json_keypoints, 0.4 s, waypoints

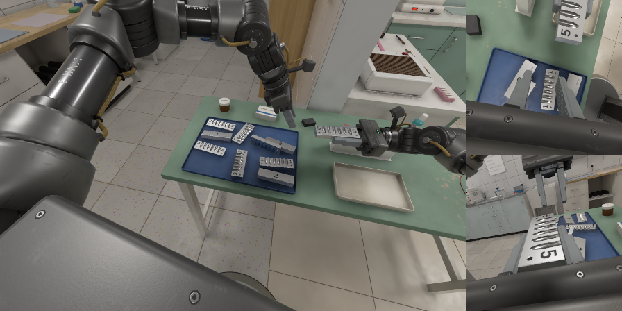R 615 -101 162, -26 97 0, 97 26 0, 40. L 608 34 184, 10 -49 -87, -98 -22 2, 36. Camera 121 29 565, 58 24 -78, 38 -93 0
{"right": {"points": [645.8, -217.0, 162.2, 585.9, -108.8, 161.9, 643.6, -93.3, 162.0]}, "left": {"points": [596.0, 92.8, 288.2, 580.2, 28.0, 184.6, 634.8, 40.3, 183.7]}}

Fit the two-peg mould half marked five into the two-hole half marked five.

{"right": {"points": [645.9, -216.9, 162.6, 590.7, -107.5, 162.4, 638.7, -94.6, 162.4]}, "left": {"points": [634.8, 168.3, 190.0, 599.8, 124.2, 80.4, 655.2, 116.0, 80.3]}}
